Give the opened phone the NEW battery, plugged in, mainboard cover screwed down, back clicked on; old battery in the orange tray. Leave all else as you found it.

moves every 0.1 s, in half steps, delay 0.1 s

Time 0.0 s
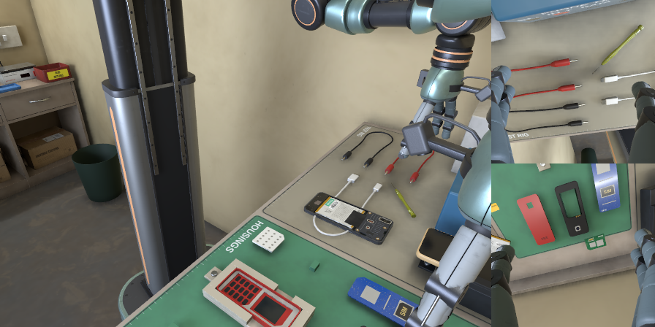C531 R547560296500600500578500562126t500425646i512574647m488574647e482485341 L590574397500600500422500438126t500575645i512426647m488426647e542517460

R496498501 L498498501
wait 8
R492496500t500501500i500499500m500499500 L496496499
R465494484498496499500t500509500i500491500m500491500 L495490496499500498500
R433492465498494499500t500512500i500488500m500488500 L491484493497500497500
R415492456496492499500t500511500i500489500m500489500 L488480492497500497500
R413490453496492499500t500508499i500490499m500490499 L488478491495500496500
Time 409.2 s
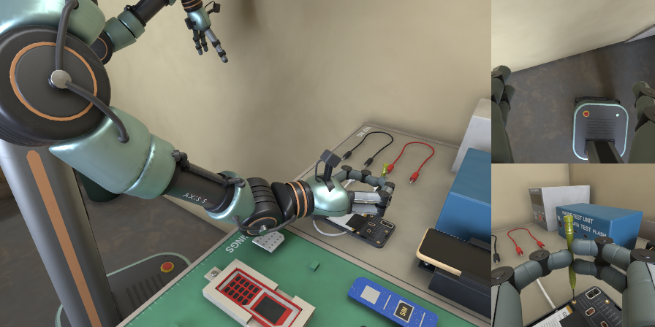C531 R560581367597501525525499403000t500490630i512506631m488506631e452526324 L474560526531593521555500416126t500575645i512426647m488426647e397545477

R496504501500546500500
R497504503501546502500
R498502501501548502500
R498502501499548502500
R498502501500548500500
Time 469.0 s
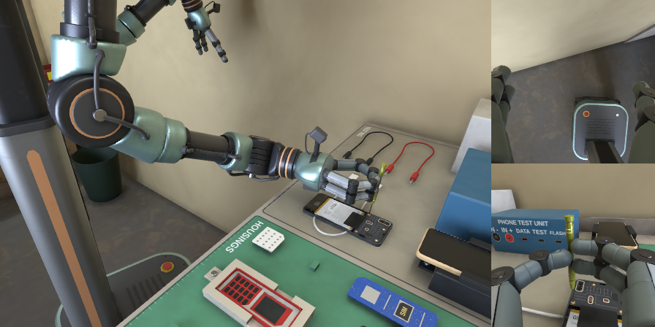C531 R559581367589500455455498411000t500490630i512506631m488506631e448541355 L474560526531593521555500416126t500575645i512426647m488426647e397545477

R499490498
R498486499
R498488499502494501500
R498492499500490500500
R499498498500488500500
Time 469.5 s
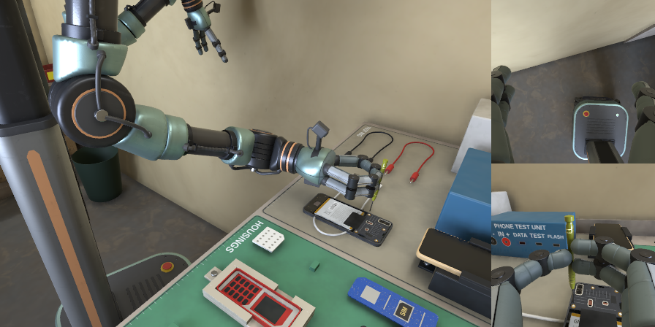C531 R559578367589501455455498411000t500490630i512506631m488506631e447541356 L474560526531593521555500416126t500575645i512426647m488426647e397545477

R499498498501486498500
R499498498501484498500
R498498499500484500500
R498498499500486500500
R498500499500488500500
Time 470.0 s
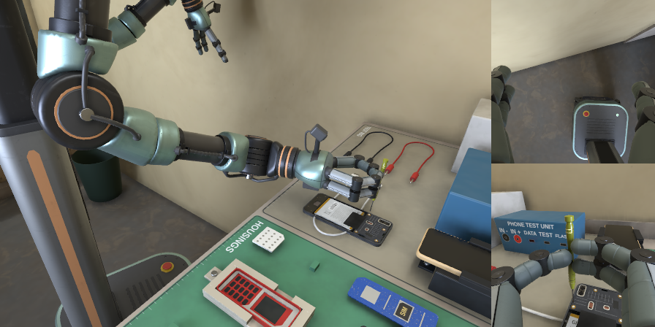C531 R559578367594501466466498406000t500490630i512506631m488506631e446539350 L474560526531593521555500416126t500575645i512426647m488426647e397545477

R498500499500492500500
R499502498500494500500
hold
hold
hold
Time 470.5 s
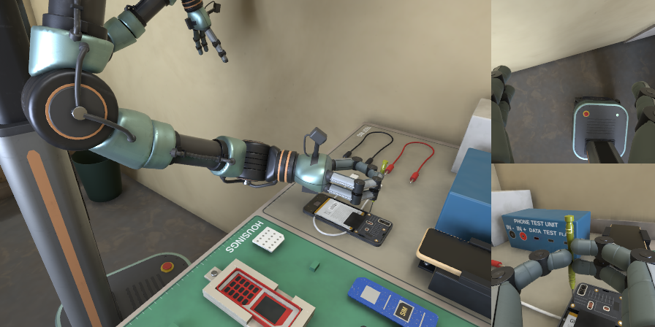C531 R559579367596501472472498404000t500490630i512506631m488506631e445538347 L474560526531593521555500416126t500575645i512426647m488426647e397545477

R487496486501468498500
R477494471501436498500
R469498460500420500500
R473498463500422500500
R476500466500422500500
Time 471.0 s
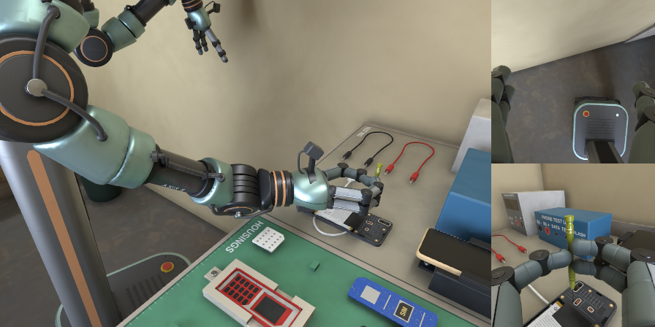C531 R555579362599500514514498401000t500490630i512506631m488506631e446527327 L473560526531593521555500416126t500575645i512426647m488426647e397545477

R476498468500420500500
R478498475499430502500
R485500486501456502500
hold
R496500501
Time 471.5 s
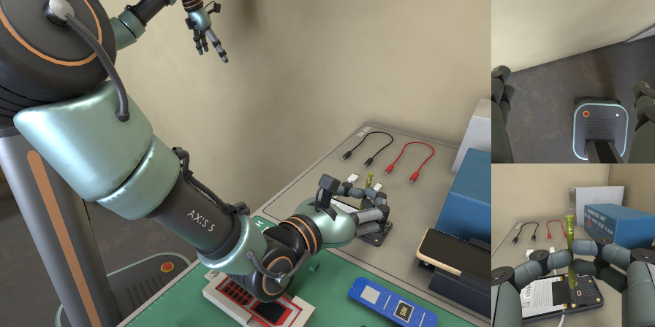C531 R550579357577501564564498423000t500490630i512506631m488506631e460512310 L474560526531593521555500416126t500575645i512426647m488426647e397545477

hold
hold
hold
hold
R500500500
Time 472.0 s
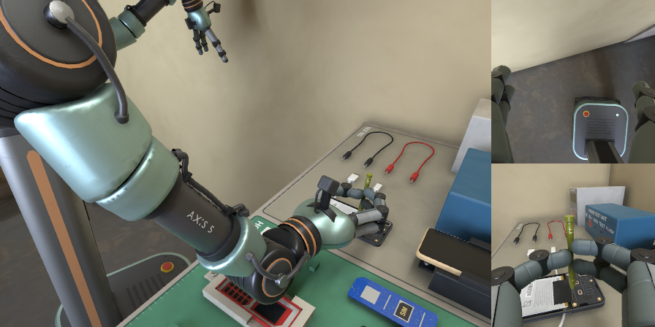C531 R550579357577501563563498423000t500490630i512506631m488506631e460513311 L474560526531593521555500416126t500575645i512426647m488426647e397545477

R501502498
R501502498
R500504500
R498504501
R498504501
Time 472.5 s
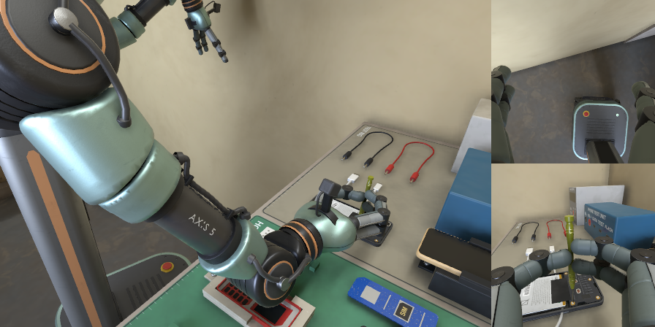C531 R550580357577501563563499423000t500490630i512506631m488506631e461514311 L474560526531593521555500416126t500575645i512426647m488426647e397545477

hold
hold
hold
R498500499500518500500
R496502501500538500500
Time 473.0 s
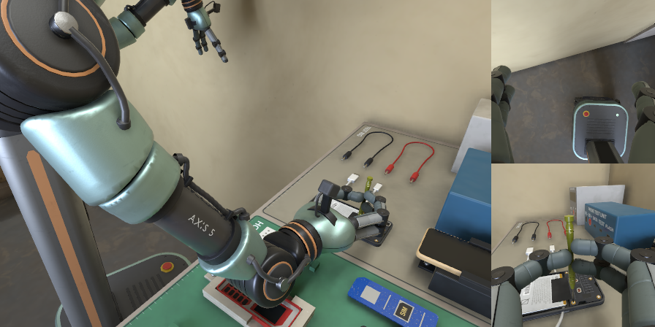C531 R550581357578500563563498422000t500490630i512506631m488506631e460515312 L474560526531593521555500416126t500575645i512426647m488426647e397545477

R491502502500546500500
R494502500498548501500
R496502501499548502500
R498502501499548502500
R496502501500548500500
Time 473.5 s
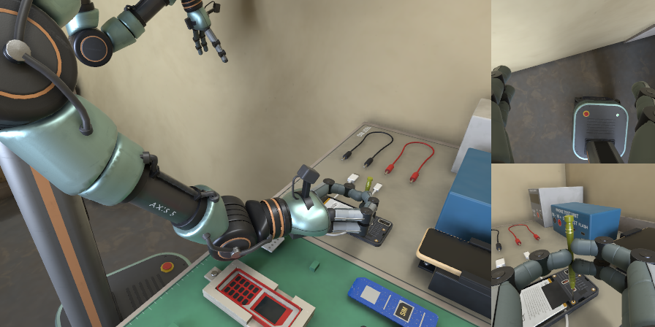C531 R550581356596500527527498404000t500490630i512506631m488506631e450518316 L474560526531593521555500416126t500575645i512426647m488426647e397545477

R496502501500548500500
R498502501500546500500
R497502503499546502500
R497502503499548502500
R498502501500548500500
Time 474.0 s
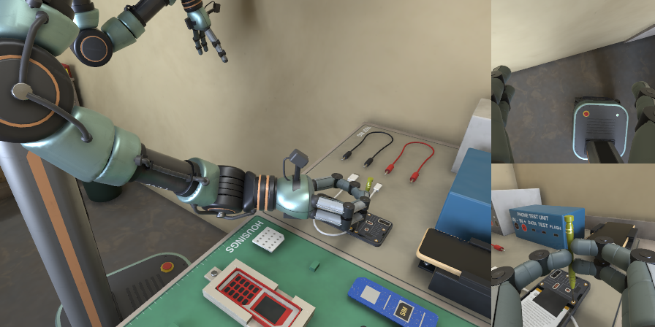C531 R550581356599500486486498401000t500490630i512506631m488506631e441528330 L474560526531593521555500416126t500575645i512426647m488426647e397545477

R498502501500548500500
R498500501500546500500
R499500502499548502500
R499500502499548502500
R499500502502548501500
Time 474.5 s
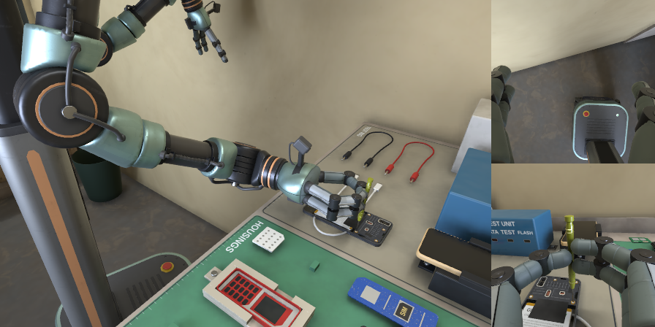C531 R549581355585500447447498415000t500490630i512506631m488506631e442538348 L474560526531593521555500416126t500575645i512426647m488426647e397545477

R499500502502544501500
R500498500500530500500
R499494498
R499490498
R499486498500494500500
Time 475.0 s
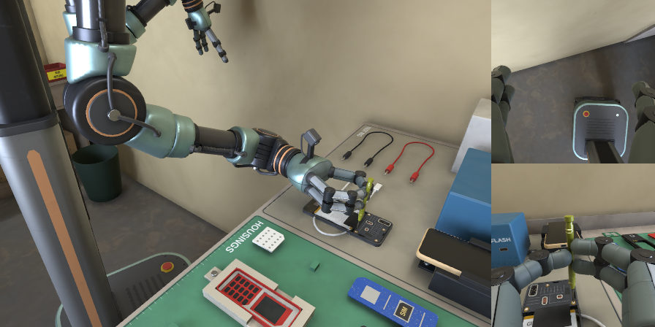C531 R549580355568501427427498432000t500490630i512506631m488506631e450543360 L474560526531593521555500416126t500575645i512426647m488426647e397545477

R499488496501462498500
R500492494501426498500
R496496493500400500500
R497496495500392500500
R497500495500394500500
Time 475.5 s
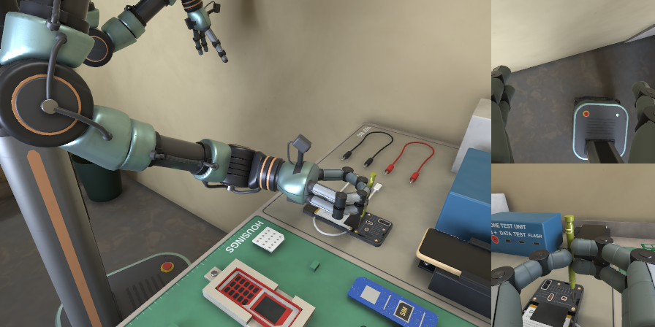C531 R550578355596500472472498404000t500490630i512506631m488506631e440534341 L473560526531593521555500416126t500575645i512426647m488426647e397545477

R501502498500406500500
R502502499500410500500
R504500499500412500500
R502498499500416500500
R500500500499426502500
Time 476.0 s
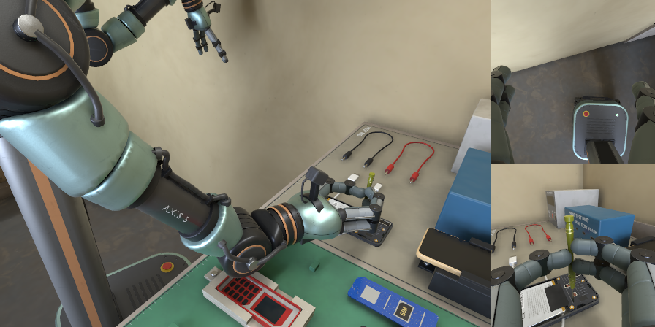C531 R550578356586500551551498414000t500490630i512506631m488506631e454514312 L474560526531593521555500416126t500575645i512426647m488426647e397545477

R499502502499444502500
R497502503499466502500
R497498503500486500500
hold
hold
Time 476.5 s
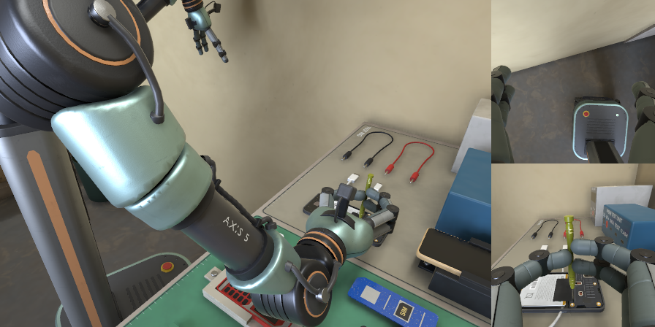C531 R550579357563501578578498437000t500490630i512506631m488506631e467514311 L474560526531593521555500416126t500575645i512426647m488426647e397545477

hold
R498502501
R498504501
R498504499499500502500
R498502499
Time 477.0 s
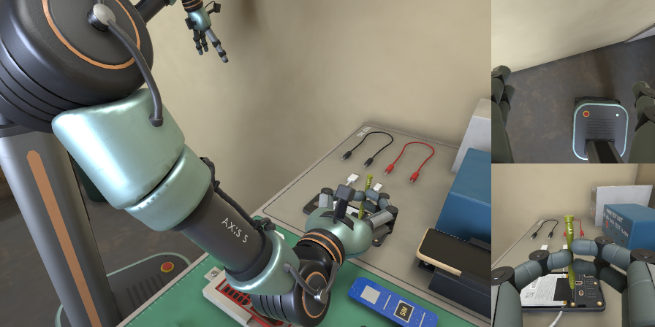C531 R550580357563501578578498437000t500490630i512506631m488506631e467514312 L474560526531593521555500416126t500575645i512426647m488426647e397545477

R498502501500500500500
R498504501
hold
hold
hold
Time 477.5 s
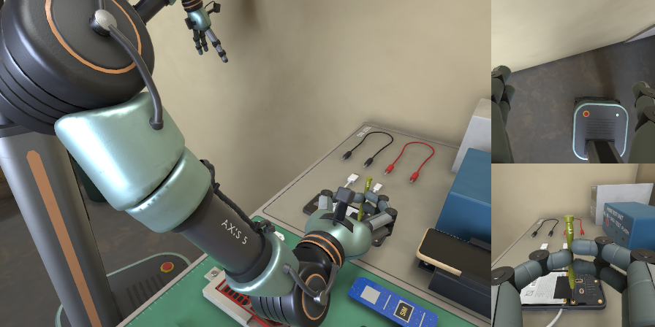C531 R550581357563501578578498437000t500490630i512506631m488506631e467515313 L474560526531593521555500416126t500575645i512426647m488426647e397545477

R496500499500518500500
R496502499500536500500
R494502500500546500500t500516491i500482486m500482483
R494502500500546500500
R494502500500546500500
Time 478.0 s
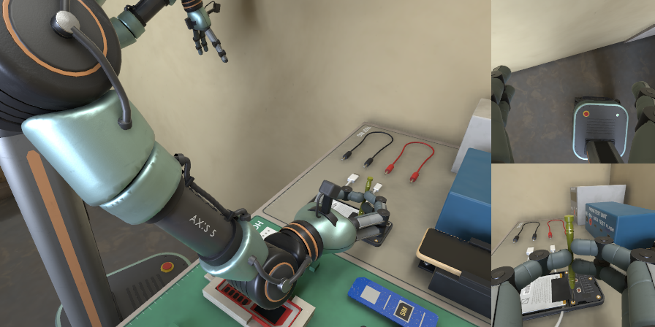C531 R550581357579500561561499421000t500490630i512506631m488506631e461515312 L474560526531593521555500416126t500575645i512426647m488426647e397545477

R496502501499546502500
R496502501499548502500
R496502501499546502500
R496502501500546500500
R498502501500546500500
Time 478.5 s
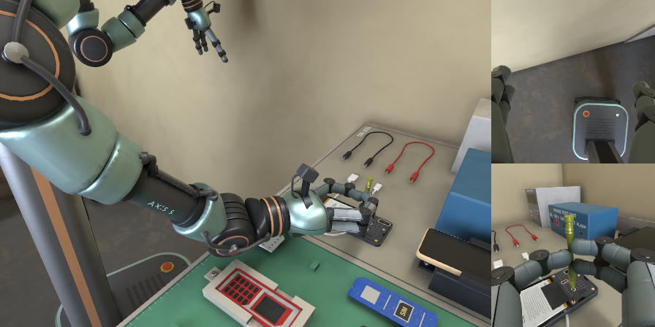C531 R550581356597501525525499403000t500490630i512506631m488506631e449519317 L474560526531593521555500416126t500575645i512426647m488426647e397545477

R497502503499548502500
R497502503499548502500
R498502501500546500500
R498502501500546500500
R498502501499546502500
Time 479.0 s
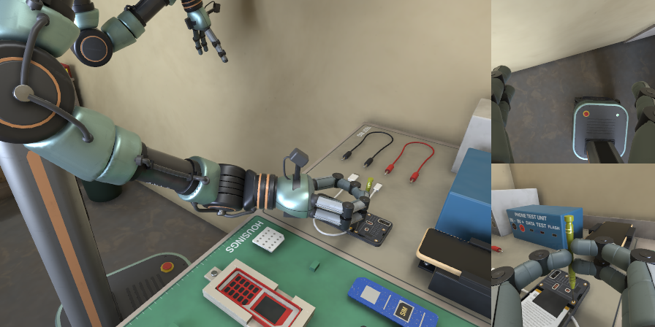C531 R550581355599500484484499401000t500490630i512506631m488506631e441528331 L474560526531593521555500416126t500575645i512426647m488426647e397545477

R498502501499546502500
R498502501500548500500
R498500501500544500500
R499498502502528501500
R500494500502512501500
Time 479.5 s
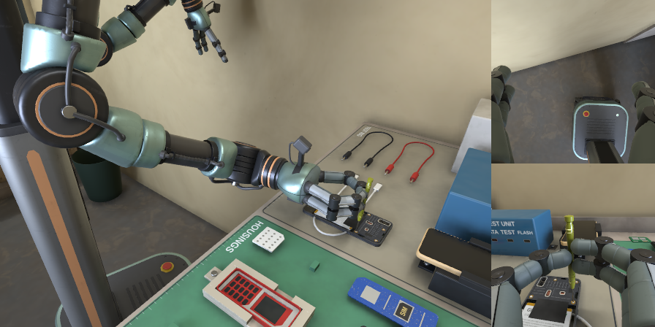C531 R549581355585501448448498415000t500490630i512506631m488506631e442538348 L474560526531593521555500416126t500575645i512426647m488426647e397545477

R499490498
R499486498500494500500
R499488496499462498500
R500492494499428498500
R498496493500410500500
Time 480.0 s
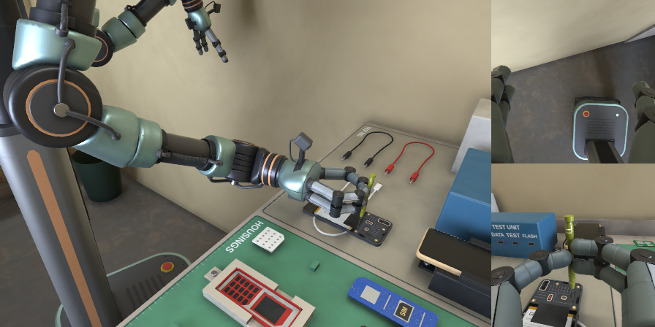C531 R550578355592500461461498408000t500490630i512506631m488506631e441536345 L474560526531593520555500416126t500575645i512426647m488426647e397545477

R497498495500410500500
R499500496500410500500
R502502499499414502500
R504500499500418500500
R504498501500418500500
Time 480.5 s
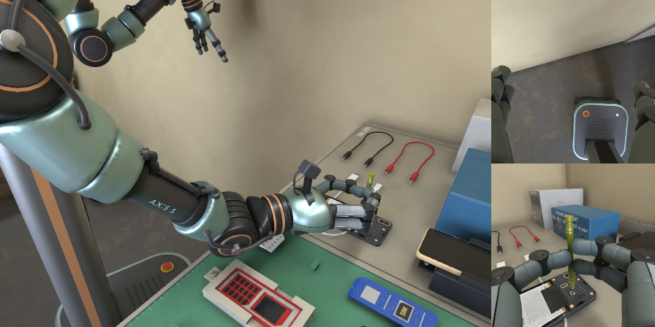C531 R550578356592501538538498408000t500490630i512506631m488506631e450516314 L474560526531593521555500416126t500575645i512426647m488426647e397545477

R502498501502418501500
R501498502502418501500
R499502502499432502500
R498502501499450502500
R496502501499472502500
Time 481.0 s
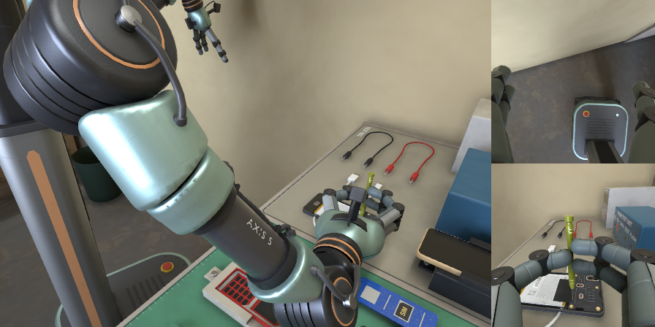C531 R550579357549501587587498451000t500490630i512506631m488506631e471515313 L474560525531593521555500416126t500575645i512426647m488426647e397545477

hold
hold
hold
hold
hold
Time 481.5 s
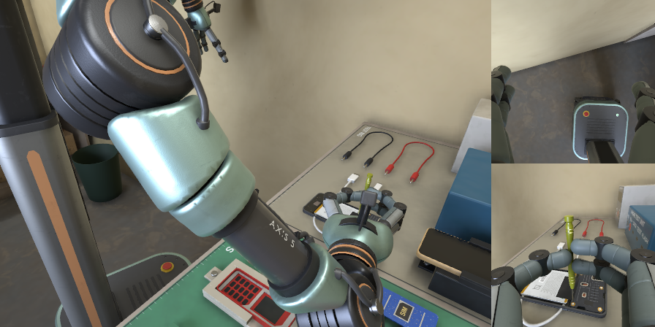C531 R550579357542501591591499458000t500490630i512506631m488506631e476517316 L474560526531593521555500416126t500575645i512426647m488426647e397545477

R498500501
R498502501
R498502501
R498502501
R498504501
R498504499
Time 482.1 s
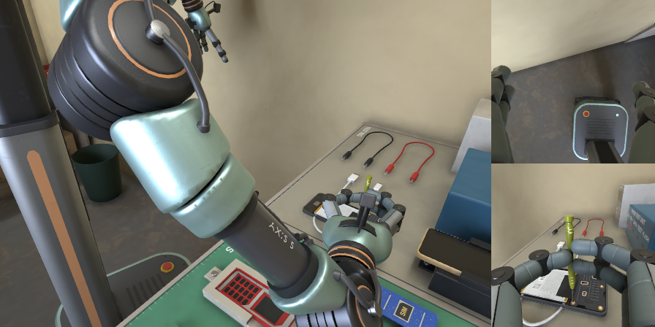C531 R550580357542501591591499458000t500490630i512506631m488506631e476518316 L474560526531593521555500416126t500575645i512426647m488426647e397545477

R498502499
hold
hold
hold
R498498499
R498494499
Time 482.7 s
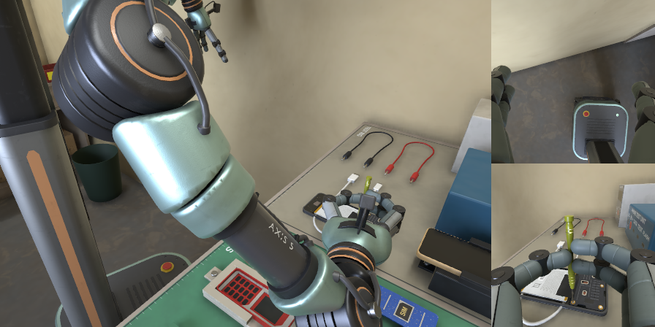C531 R550580357542501591591499458000t500490630i512506631m488506631e476519317 L474560526531593521555500416126t500575645i512426647m488426647e397545477

R499494502
hold
R499502502
R498504501
hold
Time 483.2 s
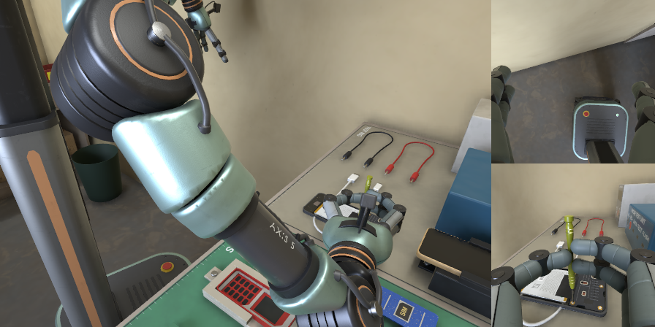C531 R550580357542501591591499458000t500490630i512506631m488506631e476519317 L474560526531593521555500416126t500575645i512426647m488426647e397545477

hold
hold
R498498499
R498494499
Ri500483487m500481482
R498496501
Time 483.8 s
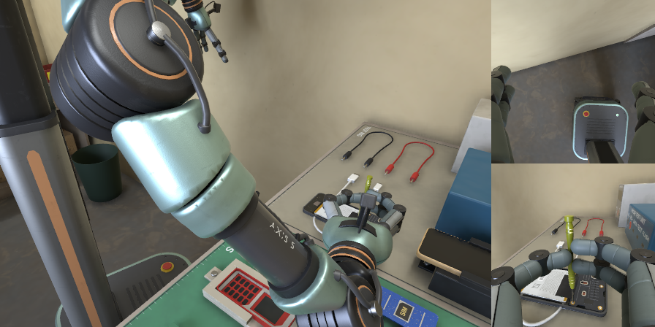C531 R550580357542501591591499458000t500490630i512506631m488506631e476519317 L474560526531593521555500416126t500575645i512426647m488426647e397545477

R496502501
R496504501
R498502501
hold
hold
R498498499
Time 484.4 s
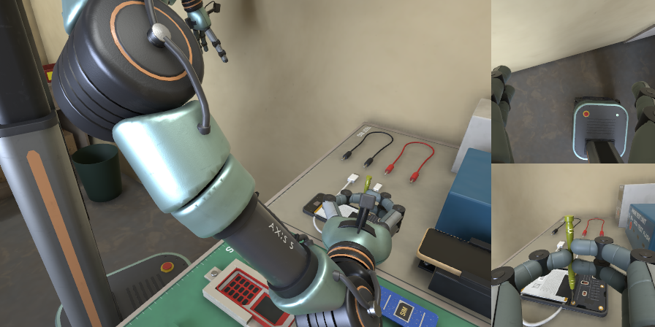C531 R550580357542501591591499458000t500490630i512506631m488506631e476519317 L474560526531593521555500416126t500575645i512426647m488426647e397545477

R498494499
R498490501
R498488501
hold
hold
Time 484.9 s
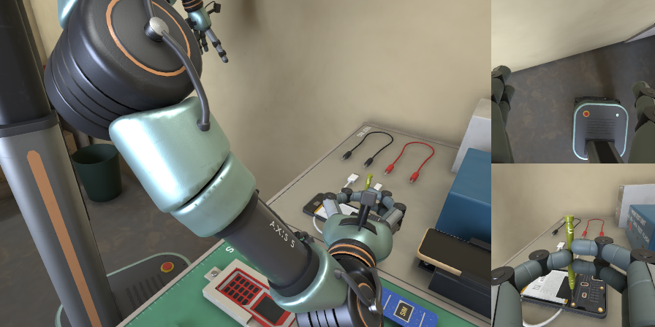C531 R550579357542501591591499458000t500490630i512506631m488506631e476518316 L474560526531593521555500416126t500575645i512426647m488426647e397545477

hold
R499500502501500498500
R499502502
R498502501
R498502501
